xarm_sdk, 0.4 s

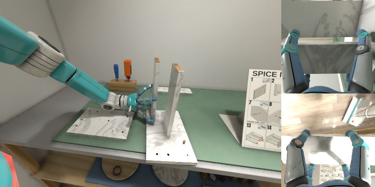R 362 -525 360, 1 0 -100, 43 90 1, 117, tips 0 -66 124, 64 0 124, 0 64 124, -63 0 124. L 515 246 108, 55 -84 0, -58 -38 -72, 126, tips 0 86 115, 86 0 115, 0 -86 115, -86 0 115. Base. Head 37 30. Camera 149 53 398, 69 51 -51, 59 -80 0
right.set_servo_cartesian([361.6, -524.8, 360.5, 179.5, 0.6, 154.7])
right.set_gripper_position(785)
right.move_thumb(0.0, -65.9, 123.9)
right.move_index(63.9, 0.0, 123.8)
right.move_middle(0.0, 64.0, 123.7)
right.move_ring(-63.0, 0.0, 123.8)
left.set_servo_cartesian([515.2, 245.5, 108.3, -90.3, -44.2, -146.5])
left.set_gripper_position(850)
left.move_thumb(0.0, 85.8, 115.0)
left.move_index(85.7, 0.0, 115.1)
left.move_middle(0.0, -85.9, 114.9)
left.move_ring(-86.1, 0.0, 115.1)
base.move(0.0, 0.0, 0.0)
head.move(36.5, 30.4)

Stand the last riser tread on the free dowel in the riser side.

right.set_servo_cartesian([361.5, -524.6, 361.4, 179.5, 0.6, 154.7])
right.set_gripper_position(680)
right.move_thumb(-1.0, -26.9, 123.9)
right.move_index(-4.2, 10.0, 106.8)
right.move_middle(-5.0, -10.8, 100.2)
right.move_ring(10.9, 8.0, 98.8)
left.set_servo_cartesian([497.6, 272.9, 109.4, -90.3, -44.2, -146.5])
left.move_thumb(0.0, 85.8, 114.9)
left.move_index(86.3, 0.0, 115.4)
left.move_middle(0.0, -85.8, 115.0)
left.move_ring(-86.4, 0.0, 115.0)
